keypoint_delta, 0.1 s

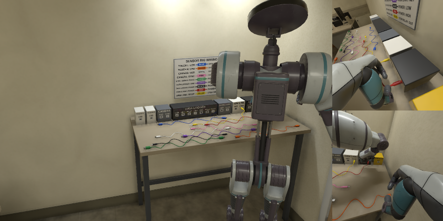R 865 604 1656, -25 97 8, 33 0 94, 8, tips 24 38 133, 26 78 136, 8 54 93. L 725 747 2012, 12 95 30, 96 -19 22, 11, tips 24 -36 134, 26 -81 135, 8 -54 93. Base. Camera 817, -1 36 93, 100 2 0

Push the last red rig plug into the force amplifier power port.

R467511510499500494500500503t500500500i500500500m500500500 L477477470504503493503502498t500501500i500500500m500501500 B500500500
